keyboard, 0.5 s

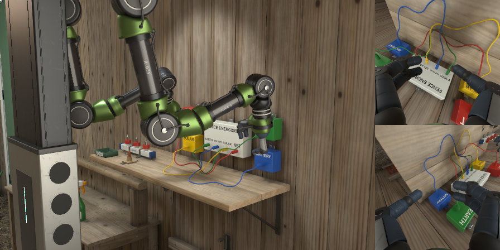R 210 314 1445, -21 73 65, -44 -66 61, 56, tips 0 -37 134, 12 35 135, -12 36 135. L -9 312 1696, 56 83 6, -66 40 63, 55, tips 0 37 134, 12 -36 135, -12 -36 135. Base. Camera 499, 0 17 99, 100 1 0

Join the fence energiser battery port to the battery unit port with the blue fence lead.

R> a20 r8 e2 l1 L> a19 r7 q2 l3
